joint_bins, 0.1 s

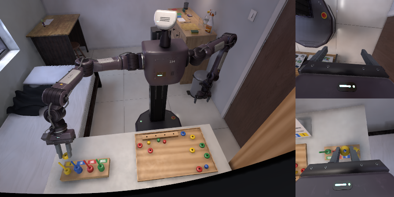R joints 123 66 -119 60 -68 13 -92, 607 -575 996, 50 -1 -87, -3 -100 -1, 30. L joints 63 117 -143 130 -14 -26 74, 53 379 644, 0 0 -100, 0 100 0, 110. Torso joints 632. Base. Camera 976 -221 1697, -70 8 -71, 12 99 -1

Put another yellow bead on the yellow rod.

121 123 125 109 131 139 117 0 128 128 128 128 128 128 128 255 128 128 128 128
